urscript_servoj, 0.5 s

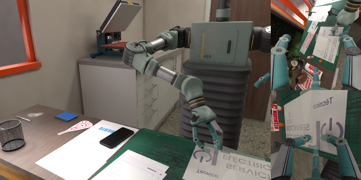R joints 84 19 -112 107 56 -50 -109, 503 64 33, 36 49 -79, -47 -64 -61, 32, tips 0 -24 147, 21 12 147, -21 12 147. L joints 58 61 -35 128 -127 89 -111, 497 224 276, 56 -48 -68, -74 -65 -15, 142, tips 0 82 147, 71 -41 147, -71 -41 147. Torso joints 313. Camera 1179 103 460, -84 -44 -32, -46 89 -2
servoj([1.4678, 0.3339, -1.9601, 1.8689, 0.9795, -0.8677, -1.9043]) # right
rq_move(197) # right
set_thumb([0.000, -0.024, 0.147]) # right
set_index([0.021, 0.012, 0.147]) # right
set_middle([-0.021, 0.012, 0.147]) # right
servoj([1.0189, 1.0684, -0.6098, 2.2266, -2.2142, 1.5548, -1.9293]) # left
rq_move(0) # left
set_thumb([0.000, 0.082, 0.147]) # left
set_index([0.071, -0.041, 0.147]) # left
set_middle([-0.071, -0.041, 0.147]) # left
set_torso([0.313])

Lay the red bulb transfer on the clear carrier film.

servoj([1.5712, 0.2672, -2.0195, 1.8269, 1.2460, -0.9033, -1.9911]) # right
rq_move(166) # right
set_thumb([0.000, -0.033, 0.147]) # right
set_index([0.028, 0.016, 0.147]) # right
set_middle([-0.028, 0.017, 0.147]) # right
servoj([1.0197, 1.0682, -0.6098, 2.2265, -2.2140, 1.5554, -1.9293]) # left
